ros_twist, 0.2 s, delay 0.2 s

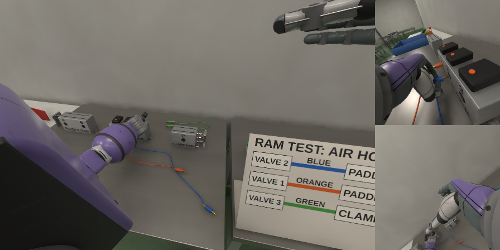R 355 102 573, 1 97 -23, 100 -1 -1, 96, tips 15 -12 123, 21 106 124, 4 106 125, -13 107 122. L 358 693 40, 21 30 -93, 48 -86 -17, 3, tips 19 -33 107, 18 -58 108, 7 -45 63, -10 -43 56. Base. Head 41 38. Camera 108 57 591, 60 52 -61, 66 -75 0

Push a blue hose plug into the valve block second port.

right_twist: {linear: {x: 0.000, y: 0.000, z: 0.000}, angular: {x: 0.00, y: 0.00, z: 0.00}}
right_gripper: {position: 0.096}
right_thumb: {thumb_x: 0.000, thumb_y: 0.000, thumb_z: 0.000}
right_index: {index_x: 0.000, index_y: 0.000, index_z: 0.000}
right_middle: {middle_x: 0.000, middle_y: 0.000, middle_z: 0.000}
right_ring: {ring_x: 0.000, ring_y: 0.000, ring_z: 0.000}
left_twist: {linear: {x: 0.013, y: 0.006, z: 0.001}, angular: {x: 0.00, y: 0.00, z: 0.00}}
left_gripper: {position: 0.000}
left_thumb: {thumb_x: 0.000, thumb_y: 0.000, thumb_z: 0.000}
left_index: {index_x: 0.000, index_y: 0.000, index_z: 0.000}
left_middle: {middle_x: 0.000, middle_y: 0.000, middle_z: 0.000}
left_ring: {ring_x: 0.000, ring_y: 0.000, ring_z: 0.000}
cmd_vel: {linear: {x: 0.000, y: 0.000}, angular: {z: 0.00}}
head: {pan: 0.00, tilt: 0.00}
